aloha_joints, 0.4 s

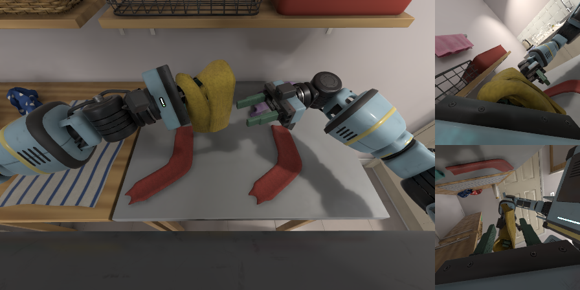R joints 80 38 -54 89 144 -70 -80, 483 -71 173, -32 95 -5, -95 -32 0, 51. L joints 88 47 -70 123 4 -1 10, 483 6 259, 34 -93 14, -46 -30 -84, 3. Torso joints 395. Base. Head 0 56. Camera 190 0 467, 56 0 -83, 0 -100 0
[1.535, 0.828, -1.218, 2.147, 0.074, -0.014, 0.172, 0.03, 1.400, 0.671, -0.943, 1.552, 2.522, -1.228, -1.392, 0.46, 0.395, 0.000, 0.000, 0.000, -0.002, 0.975]

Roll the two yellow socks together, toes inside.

[1.535, 0.829, -1.215, 2.149, 0.070, -0.012, 0.170, 0.05, 1.399, 0.672, -0.942, 1.552, 2.522, -1.230, -1.394, 0.46, 0.395, 0.000, 0.000, 0.000, -0.003, 0.972]
